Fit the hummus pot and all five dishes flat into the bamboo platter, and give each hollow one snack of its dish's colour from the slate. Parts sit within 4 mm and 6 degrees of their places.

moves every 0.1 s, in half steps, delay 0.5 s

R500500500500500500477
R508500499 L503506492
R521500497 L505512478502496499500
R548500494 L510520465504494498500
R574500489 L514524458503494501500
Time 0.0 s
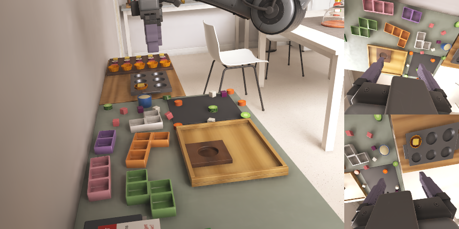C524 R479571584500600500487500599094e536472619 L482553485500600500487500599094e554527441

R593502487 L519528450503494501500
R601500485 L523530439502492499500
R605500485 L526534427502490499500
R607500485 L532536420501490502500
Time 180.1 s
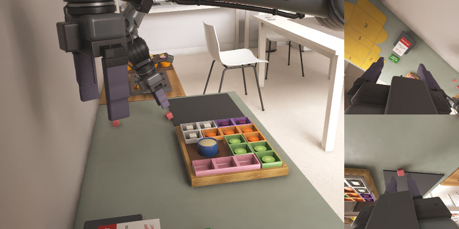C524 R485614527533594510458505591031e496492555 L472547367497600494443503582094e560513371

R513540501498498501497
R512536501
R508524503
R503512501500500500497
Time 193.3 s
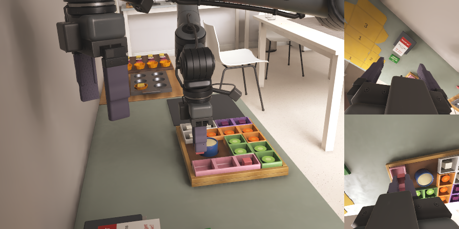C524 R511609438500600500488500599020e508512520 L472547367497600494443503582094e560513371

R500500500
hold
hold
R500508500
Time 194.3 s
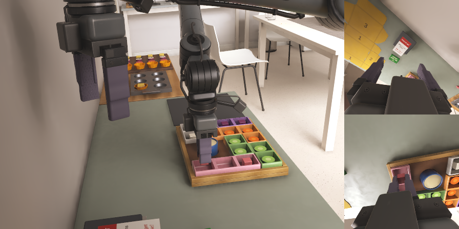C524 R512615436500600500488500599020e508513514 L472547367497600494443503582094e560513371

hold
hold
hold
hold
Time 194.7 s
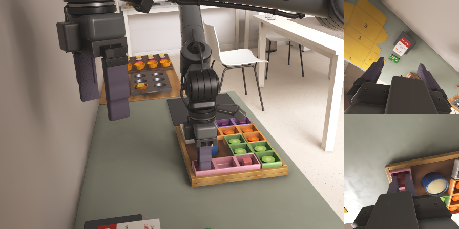C524 R512621436500600500488500599020e508514511 L472547367497600494443503582094e560513371

hold
hold
R502488499
R501472502
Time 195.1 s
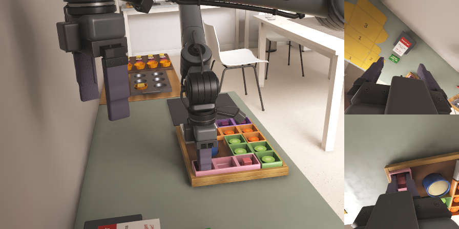C524 R512621436500600500488500599024e508514510 L472547367497600494443503582094e560513371

R494452511500502500500e493494538
R485440524500504500507
R469450547500508500500
R460466566500514500500
R451480581500516500500
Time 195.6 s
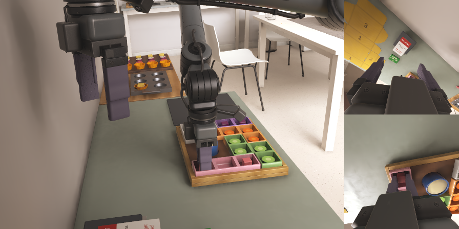C524 R512619436500600500488500599024e509514511 L472547367497600494443503582094e560513371

R447492587500516500500e507474569
R444498589500516500500e505472564
R442500590500518500500e508472558
R445500593500518500500
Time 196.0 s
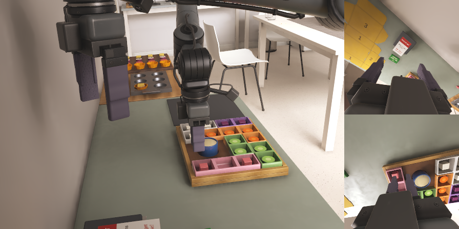C524 R507607446500600500494500600026e509510527 L472547367497600494443503582094e560513371

R445500593500516500500
R444502591501516502500
R444500589501518502500e498474538
R444500591502518499500e494474536
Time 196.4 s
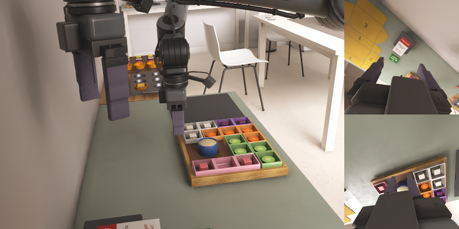C524 R496606463500600500505500600031e510506538 L472547367497600494443503582094e560513371

R444500591502518499500e492474532
R444500591500518500500e489474529
R445500593500516500500
R444500591500516500500
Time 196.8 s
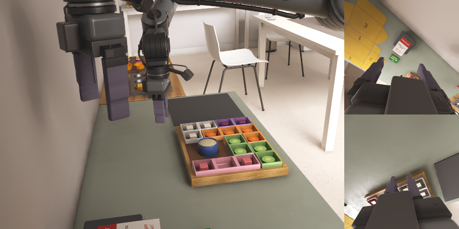C524 R482606486500600500520501598031e512498551 L472547367497600494443503582094e560513371

R446500590500518500500
R446500590500518500500
R444500591500516500500
R445502586500516500500
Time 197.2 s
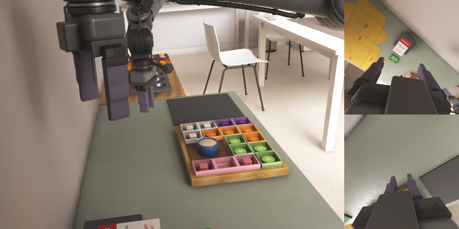C524 R469606507500600500533500594031e510492558 L472547367497600494443503582094e560513371

R449504582500516500500e472490506
R456510573502514499500e470496501
R461516564503512501500
R478526539
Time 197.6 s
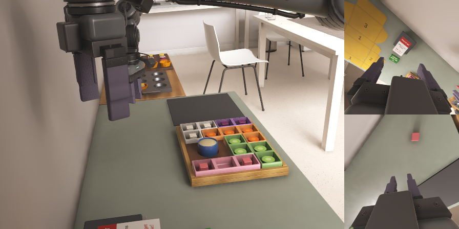C524 R457606527500600500546500589031e506488562 L472547367497600494443503582094e560513371

R490532518500502500500
R497524503
R498510501
R501504502
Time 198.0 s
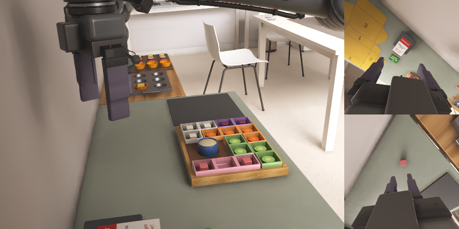C524 R447608543500600500555500583031e500488561 L472547367497600494443503582094e560513371

R500502500
hold
hold
R500512500
